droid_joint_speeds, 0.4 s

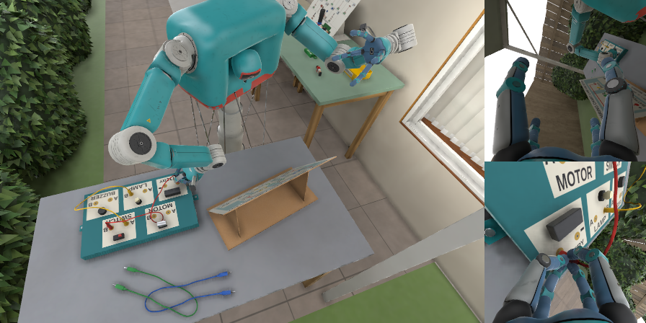R joints 51 70 -100 124 -108 94 76, 157 -430 57, -50 -50 -71, -86 19 47, 1, tips 0 -2 120, 13 0 121, 0 13 121, -6 0 123. L joints 55 26 -5 87 119 -87 21, 454 90 491, -28 -96 -7, -86 28 -42, 126, tips 0 73 123, 73 0 123, 0 -73 123, -73 0 123. Torso joints 500. Base. Camera 683 -640 880, -40 44 -80, 71 70 3

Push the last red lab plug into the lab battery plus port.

[-0.02, -0.03, -0.01, -0.05, -0.02, -0.02, -0.01, 1.00, 0.000, 0.000, 0.000, 0.000, 0.000, 0.000, 0.000, 0.000, 0.000, 0.000, 0.000, 0.000, 0.00, 0.00, 0.00, 0.00, 0.00, 0.00, 0.00, 0.00, 0.000, 0.000, 0.000, 0.000, 0.000, 0.000, 0.000, 0.000, 0.000, 0.000, 0.000, 0.000, 0.000, 0.000, 0.000, 0.000]
